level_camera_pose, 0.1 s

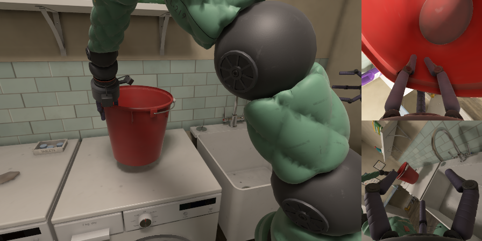R 639 177 805, -89 7 45, 46 23 86, 102. L -255 260 660, -18 90 40, 96 25 -11, 27. Camera 1393, 1 39 92, 100 -2 0
R660544451411507545546523586102 L436565415482590540596525489027

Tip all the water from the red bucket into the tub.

L452565422489589545595523478000
